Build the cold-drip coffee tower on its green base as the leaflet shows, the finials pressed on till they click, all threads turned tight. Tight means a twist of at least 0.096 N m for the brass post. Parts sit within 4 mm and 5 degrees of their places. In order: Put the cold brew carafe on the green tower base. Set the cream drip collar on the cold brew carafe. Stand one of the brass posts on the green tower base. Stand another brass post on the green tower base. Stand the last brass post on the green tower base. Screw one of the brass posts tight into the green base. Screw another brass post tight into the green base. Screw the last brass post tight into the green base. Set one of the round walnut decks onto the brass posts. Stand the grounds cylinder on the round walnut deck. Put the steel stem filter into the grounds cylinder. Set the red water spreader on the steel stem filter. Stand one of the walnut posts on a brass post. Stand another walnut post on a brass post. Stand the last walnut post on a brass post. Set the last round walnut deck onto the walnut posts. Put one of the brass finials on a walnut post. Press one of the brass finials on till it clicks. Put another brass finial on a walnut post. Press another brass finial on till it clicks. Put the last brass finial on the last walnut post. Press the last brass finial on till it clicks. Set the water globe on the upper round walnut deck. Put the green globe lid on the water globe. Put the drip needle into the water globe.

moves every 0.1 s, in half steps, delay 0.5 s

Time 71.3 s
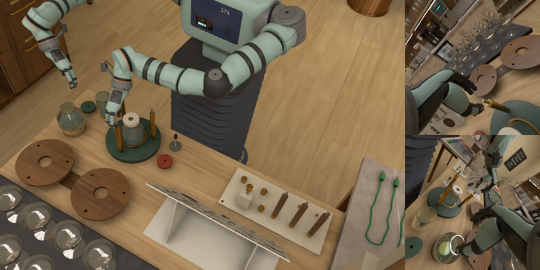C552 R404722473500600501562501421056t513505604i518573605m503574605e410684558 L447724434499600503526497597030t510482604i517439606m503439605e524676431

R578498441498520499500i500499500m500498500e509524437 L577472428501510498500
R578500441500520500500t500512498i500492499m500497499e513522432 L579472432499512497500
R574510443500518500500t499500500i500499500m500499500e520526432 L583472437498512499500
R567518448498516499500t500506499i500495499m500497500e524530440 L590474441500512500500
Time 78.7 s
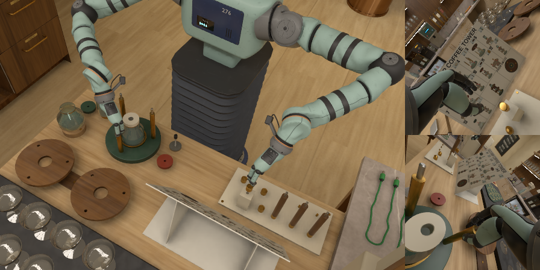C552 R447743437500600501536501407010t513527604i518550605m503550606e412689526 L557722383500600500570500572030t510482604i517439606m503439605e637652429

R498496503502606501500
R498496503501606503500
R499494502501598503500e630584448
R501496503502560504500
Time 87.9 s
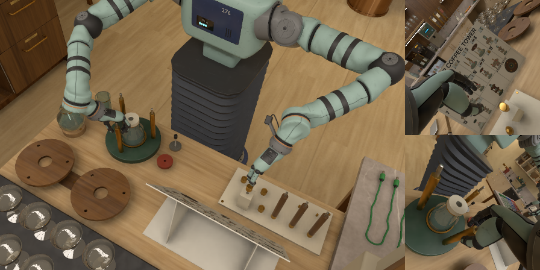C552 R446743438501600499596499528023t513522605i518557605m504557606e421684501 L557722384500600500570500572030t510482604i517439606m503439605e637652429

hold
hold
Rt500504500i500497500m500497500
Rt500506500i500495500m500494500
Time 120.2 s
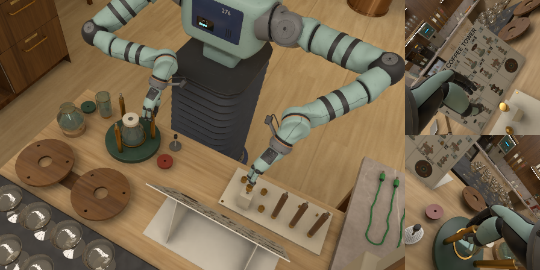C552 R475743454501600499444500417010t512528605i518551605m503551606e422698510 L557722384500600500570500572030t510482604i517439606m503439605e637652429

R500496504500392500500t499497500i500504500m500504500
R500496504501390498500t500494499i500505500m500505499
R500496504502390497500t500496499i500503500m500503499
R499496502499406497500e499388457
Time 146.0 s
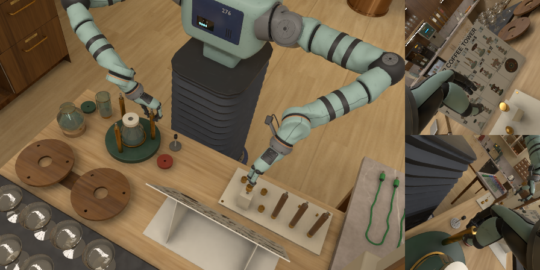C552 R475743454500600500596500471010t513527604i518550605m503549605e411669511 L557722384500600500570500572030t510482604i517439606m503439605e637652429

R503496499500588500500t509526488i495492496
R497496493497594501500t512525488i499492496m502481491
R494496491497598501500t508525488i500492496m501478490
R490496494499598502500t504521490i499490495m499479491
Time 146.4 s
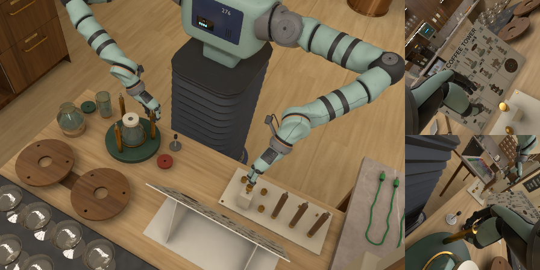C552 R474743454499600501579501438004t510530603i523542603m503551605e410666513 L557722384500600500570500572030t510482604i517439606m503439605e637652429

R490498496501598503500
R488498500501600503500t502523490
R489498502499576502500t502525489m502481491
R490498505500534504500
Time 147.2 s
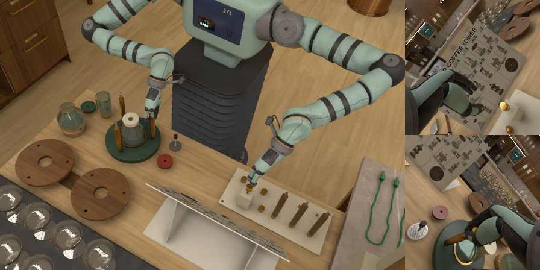C552 R476742453501600500452500412001t515531603i518538601m502552606e421698514 L558723383500600500570500572030t510482604i517439606m503439605e637652428

R491500506502494501500t499500500i500500499m499500500
R491500506503472502500t500499500i500501500
R491500506503436502500t500499499i500502499m499501499e453444525
R491500506502412501500t500499499i500502500m499502499e441426536
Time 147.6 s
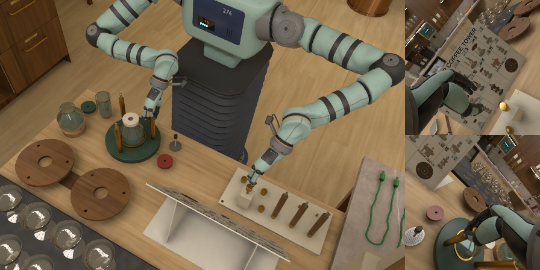C552 R476742453501600499444500417001t515531604i518538602m500551607e424702513 L558722384500600500570500572030t510482604i517439606m503439605e637652428

R491500506500404500500t500498500i500503500m499503499e447424538
R491500506500404500500t498492500i501512502m501506499e458424528
R492500505500404500500t497491500i499516502m502504499
R493498503500406500500t497493500i499517502m503502499
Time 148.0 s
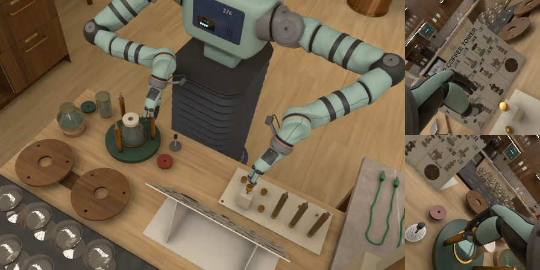C552 R476742453500600500458500409004t515529604i519539602m500553607e422700514 L558722383500600500570500572030t510482604i517439606m503439605e637652428

R496496502501414498500t499498501i498513502m503500500
R499496502501420498500i499503501e507410448
R497494498500424500500i499497500e512446455
R497494498500424500500t500501500
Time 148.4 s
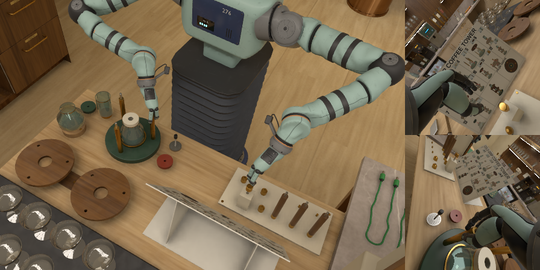C552 R475743454499600500529500404014t515525604i520547603m500557606e412684520 L557722384500600500570500572030t510482604i517439606m503439605e637652428

R501496503499442497500i500497500
R500496500499474497500
hold
hold
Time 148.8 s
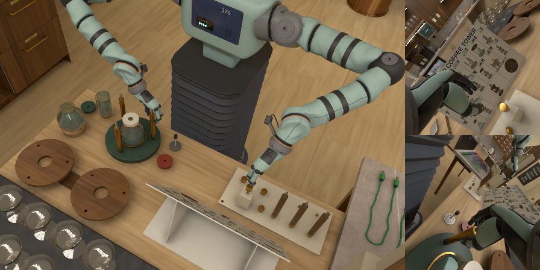C552 R474743454499600500581501441026t513521605i518561605m503558605e410666514 L557722383500600500570500572030t510482604i517439606m503439605e637652429

hold
hold
Rm500499500
Rt500505500i500495500m500495500
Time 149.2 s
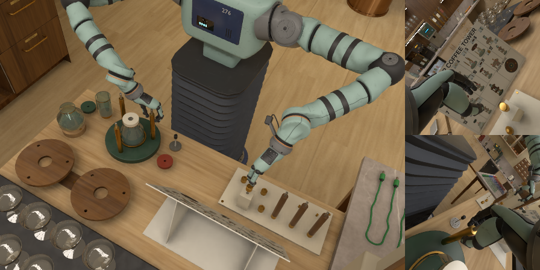C552 R474743454500600500596500471023t513522605i518557605m503558605e412667510 L557722384500600500570500572030t510482604i517439606m503439605e637652429

hold
Ri500495500m500494500
Rt500505500i500495500m500494500
Rt500499500i500499500m500494500
Rm500494500
Rt500508498i500494499m500498499
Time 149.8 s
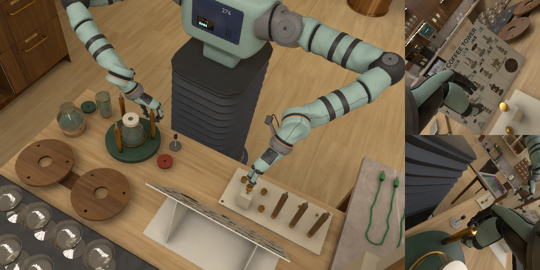C552 R474743454500600500596500471019t513523605i518555605m503555606e412667510 L557722384500600500570500572030t510482604i517439606m503439605e637652429

Rt502521493i499487496m501495497
Rt502526490i499484494m501494496
Rm501493496
R501498503500520500500i499484493m500492496
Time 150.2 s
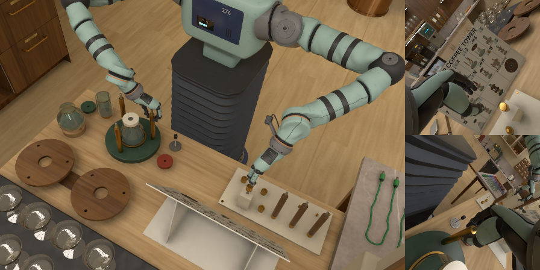C552 R474742454500600500596500471014t513524605i518552606m503549606e412667510 L557722384500600500570500572030t510482604i517439606m503439605e637652429

R499498502500550500500t502524490
R501498503500566500500t503525490i499484493
R502498504500572500500t505527488i498481492m501491496e490526531
R502498504500578500500t507527488i498483492
R499498502500586500500t511528488i499484493m501490495
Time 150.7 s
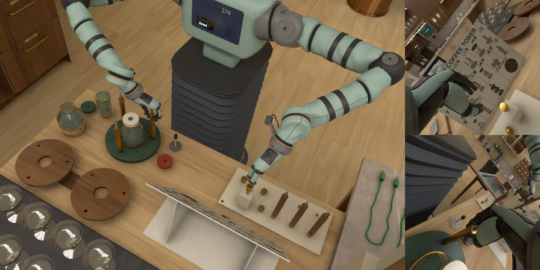C552 R474743454500600500596500471010t513527604i518551606m504549605e412667510 L557722384500600500570500572030t510482604i517439606m503439605e637652429

R497498501497592501500t514530486i501481492m501488494
R496496500497598501500t516531485i500482492m501487494
R498496499497600501500
R498496499499600502500t518529485i497483491m501487493
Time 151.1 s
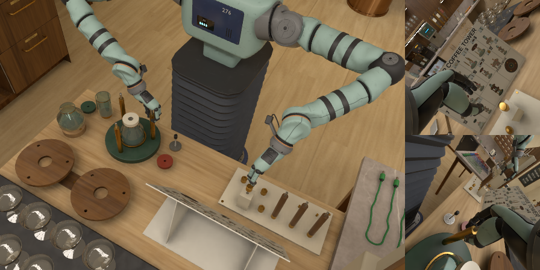C552 R475743454500600501573501432008t507528604i518549605m503549605e410666514 L557722384500600500570500572030t510482604i517439606m503439605e637652429

R499496502500598500500t520529485i500480490m501490494e556572453
R505496503499574502500m501495497
R509494501501534503500t511528487i501479491m501495499
hold
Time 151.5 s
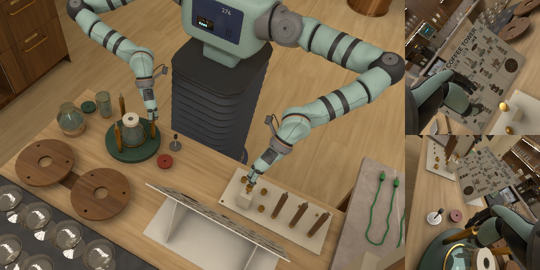C552 R475743454501600501513501401005t503531603i520547605m503549605e412683519 L557722384500600500570500572030t510482604i517439606m503439605e637652429

hold
R509496501502500501500i498477489m501493497
hold
R510496499t513527487m501492496
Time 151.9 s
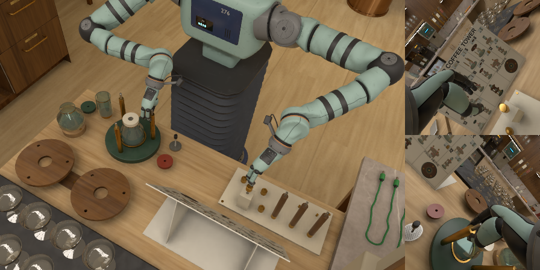C552 R473743453501600499447500415000t505533602i516548605m503542602e421698512 L556722384500600500570500572030t510482604i517439606m503439605e637652429

R510496499503496499500t507514495i498488495m500496498
R512496500503492499500t500501500i500501500m499500500
R511496502503472499500t500499500i500501500m500501500
R509498501503436499500t501499500i501501500m500502500
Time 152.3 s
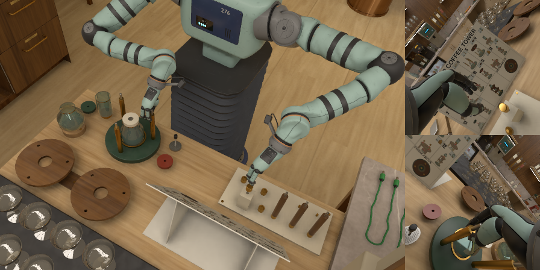C552 R473743453500600499444499417000t504535602i518548606m503543604e422699511 L557722384500600500570500572030t510482604i517439606m503439605e637652429

R506498502502410501500t502498500i500501500m500502500e449430536
R505496503500404500500t502498500i500502500m500502500
R504496505501404498500t507491501i499508499m500510500
R504498505501404498500t510490501m500512499
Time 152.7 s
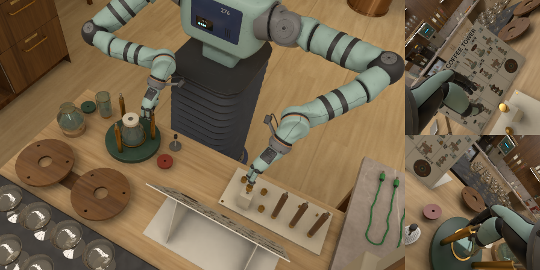C552 R474743453500600499446499416000t503534602i518549606m503543604e422699511 L557722384500600500570500572030t510482604i517439606m503439605e637652429

R502496504501408498500t512489502m501513500
R501496503501416498500t507496501i500501500m501506500e495406463
R499496502502424497500t502500501i500499500m500501501
R496496500501430498500m500498501
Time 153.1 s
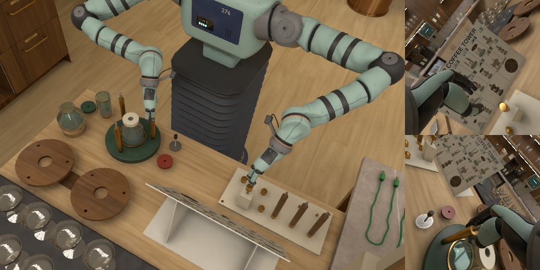C552 R474743453499600500502500400007t502530602i518552606m503547605e413686518 L557722384500600500570500572030t510482604i517439606m503439605e637652429

R495496497500434500500e509508482
R501496503501442498500m500498500
R502496508501466498500
hold
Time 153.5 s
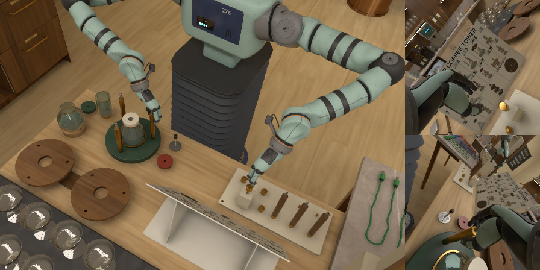C552 R475743454499600500566501425027t513520604i518559605m504560605e410669516 L557722384500600500570500572030t510482604i517439606m503439605e637652429

R501498503500498500500
R501498503
hold
hold
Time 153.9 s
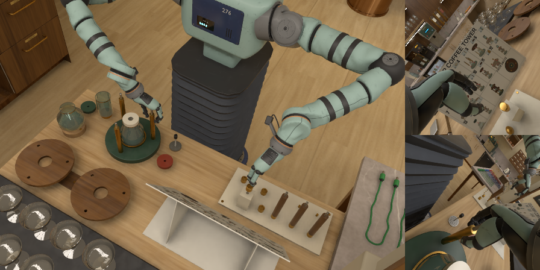C552 R474742453499600500594500466024t513521605i518558605m503558605e411666510 L557722383500600500570500572030t510482604i517439606m503439605e637652429

Rt500504500i500496500m500496500
Rt500505500i500495500m500495500
Rt500505500i500495500m500495500
Rt500505500i500495500m500495500
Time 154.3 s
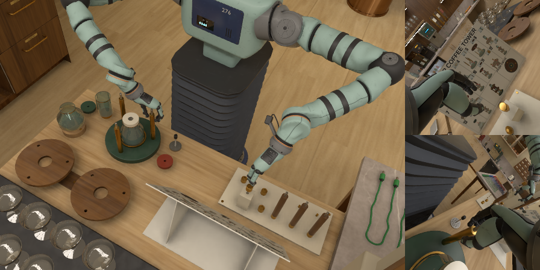C552 R474742454500600500596500471023t513521605i518558605m503557605e412666510 L557722384500600500570500572030t510482604i517439606m503439605e637652429

Rt500501500i500495500m500495500
Rt500502500i500499500m500499500
Rt501515495i500492497m500496498
Rt503526489i499485493m500493496
R501498503500510500500t504532484i499480491m501490495
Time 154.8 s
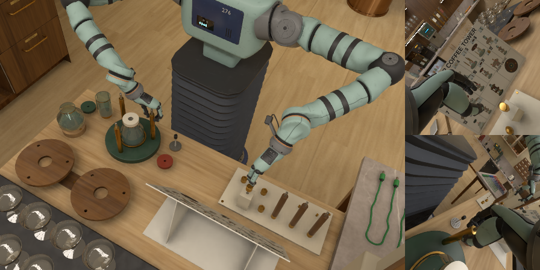C552 R474743454500600500596500471015t513525605i518553605m503553605e412666510 L557722384500600500570500572030t510482604i517439606m503439605e637652429

R499498502500538500500t503530485i499482491
R499496502500562500500t504529486i500482492m501490495
R502498501500570500500t505530485i501480491m500488494e488510526
R503498502501574498500t507529486i497482492m500487494e485574552
R500496500498582499500t510530485i496491496m500486494
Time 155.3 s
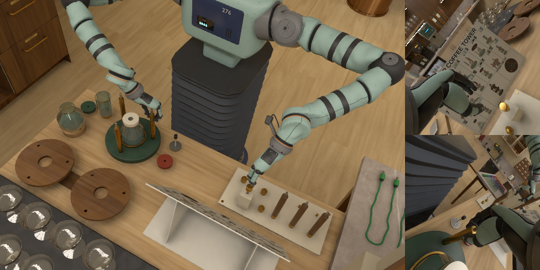C552 R474743454500600500596500471010t513527604i518550605m503550605e412666510 L557722384500600500570500572030t510482604i517439606m503439605e637652429

R498496496497592501500t513530485m501485493
R498496496497596501500
R497496493499598502500t516527486m502482491
R495496492499600502500
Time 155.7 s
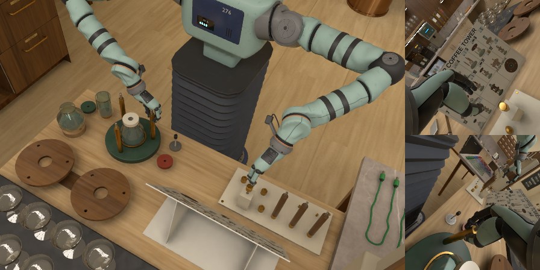C552 R475743454499600501577501436006t508529604i521543603m504552605e410664513 L557722384500600500570500572030t510482604i517439606m503439605e637652429

R494494494499600502500t519526487m503481491
R492494495499588502500
R492492495499552502500t520525487i498497498
hold
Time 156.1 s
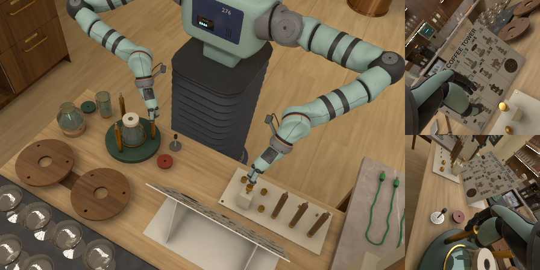C552 R475743455500600501520500402002t503533602i519541602m502554606e411684520 L557722384500600500570500572030t510482604i517439606m503439605e637652429

Rt512523488i499496497m505487494
hold
Rt503518492i499497498m504489496
R489494498500496500500t499506498i499499500m500497499
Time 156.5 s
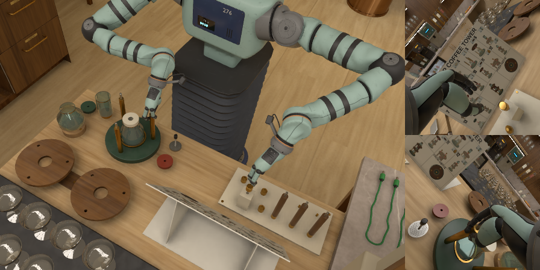C552 R476743454500600500451500413000t503535601i518537601m499553606e422700513 L558722384500600500570500572030t510482604i517439606m503439605e637652428

R489494498500484500500t497500500i499501501m499500500
R488494500501452498500t498499500i500502501m499501500e458450521
R489496502501420498500t499500499i500503500m499502499e442426534
R488496504500406500500t499500498i500504500m499503499e445422541
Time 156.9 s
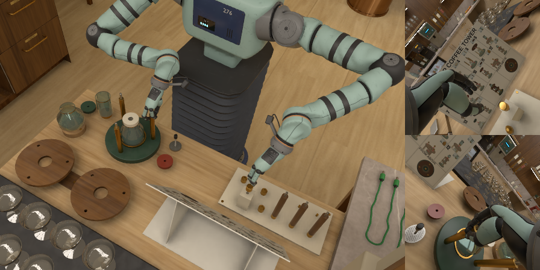C552 R476743454500600500444500417000t511533603i518537600m500554606e424702512 L558722384500600500570500572030t510482604i517439606m503439605e637652428

R490496505500402500500t499496499i501511502m500505499e454422535
R489498502500402500500t501493500i501517504m502503500e465420518
R490498501500404500500t503492501i501519504m503500500e476416497
R493496500499412497500t503496502i500518504m504498500e490414475
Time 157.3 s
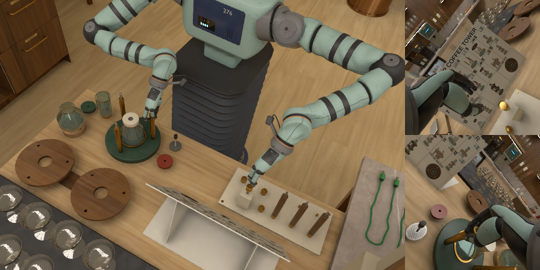C552 R476743454500600500460500409004t509529604i518537601m499555607e420698514 L558722383499600500570500572030t510482604i517439606m503439605e637652428

R497496501500418496500t502499501i498510502
R497494501500422500500i499500501m502499500
R498494499499428502500t501501500i499495500e510490473
R500494500499434497500t501500500
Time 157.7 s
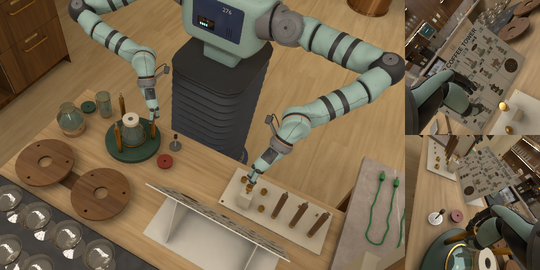C552 R476743455499600501531501405014t509525603i519546602m499559605e411681520 L557722384500600500570500572030t510482604i517439606m503439605e637652428

R501494503500460496500
hold
R500498500500498500500
hold
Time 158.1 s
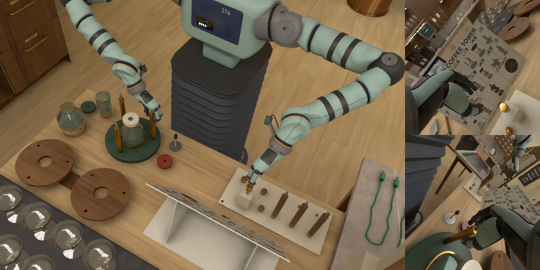C552 R474743454499600500582501443026t512521604i518562606m503557606e410664512 L557722383500600500570500572030t510482604i517439606m503439605e637652429

hold
hold
hold
Ri500498500m500499500
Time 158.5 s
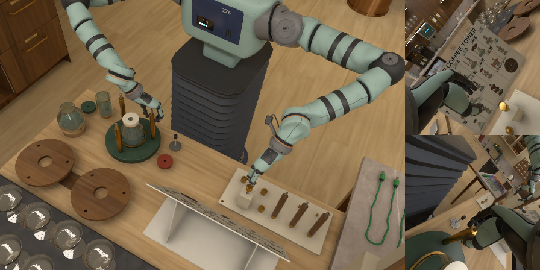C552 R474742454500600500596500470023t513522604i517557606m503557606e411668511 L557722384500600500570500572030t510482604i517439606m503439605e637652429

Rt500504500i500494500m500494500
Ri500494500
Rt500505500i500493500m500494500
Rt500504500i500493500m500494500
Rt500499500i500498500m500494500
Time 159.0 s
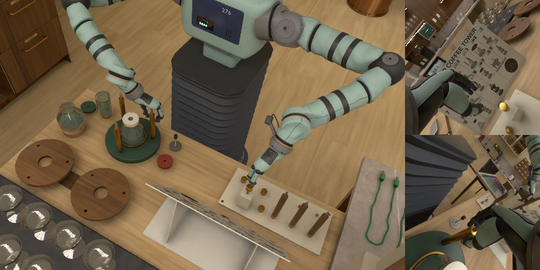C552 R475742454500600500596500471023t513522604i517557606m503557606e412668511 L557722384500600500570500572030t510482604i517439606m503439605e637652429

Ri500499499m500494500
R498498503t501509498i500491497m501497498
Rt502521493i499484494m501495496
Rt503527489i499480492m501493495
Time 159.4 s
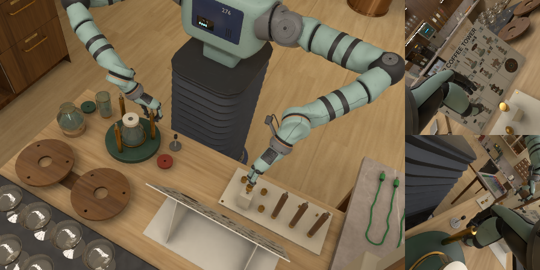C552 R475742454500600500596500471014t513525605i518551606m503551606e412668511 L557722384500600500570500572030t510482604i517439606m503439605e637652429

Rt503528488i498479491m501491495
R499498502500520500500t503523491i500481492m500493496
R497498501499552502500t504525490i502479491m500491496
R498498503499570502500t504530486i500477489m500490495e491478513
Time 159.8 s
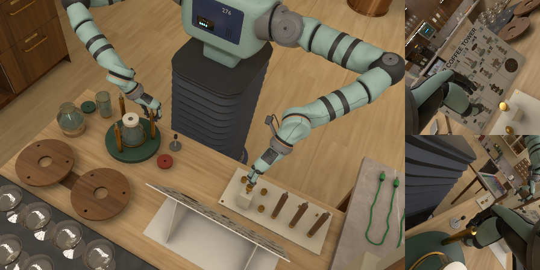C552 R475742454500600500596500471011t513525605i518550606m503548606e412668511 L557722383500600500570500572030t510482604i517439606m503439605e637652429

R499498502501576498500t507531485i501476488m501489494e489534536
R497498501501578498500i500477489
R496498500497586501500t512531485i499480490m502488494
R497498501497594501500
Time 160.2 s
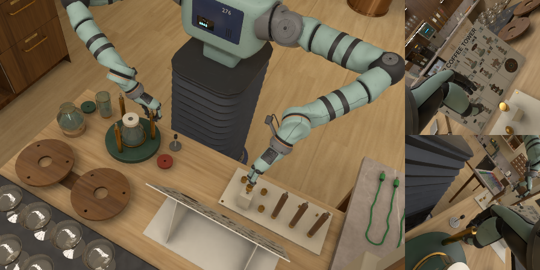C552 R475743454500600500591500459010t511526604i516549606m503548605e411667511 L557722384500600500570500572030t510482604i517439606m503439605e637652429

R497496501497598501500t516529486m501486493
R496496500499600502500
R494496498499600502500t521528487i497484492m501484492
R493496500498598503500
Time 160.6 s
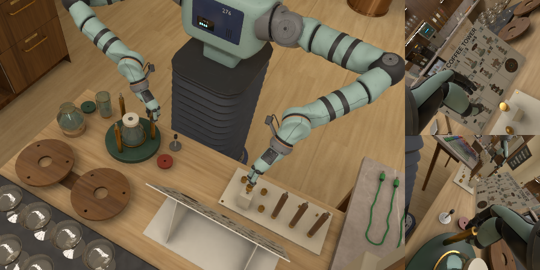C552 R475743454500600502554501416007t505528603i519546605m502550605e409671517 L557722383500600500570500572030t510482604i517439606m503439605e637652429

R492494502498572503500t526526487m502483492
R493492503501530503500t518524490i497486492m497483493
R493492503
R492492505501502503500
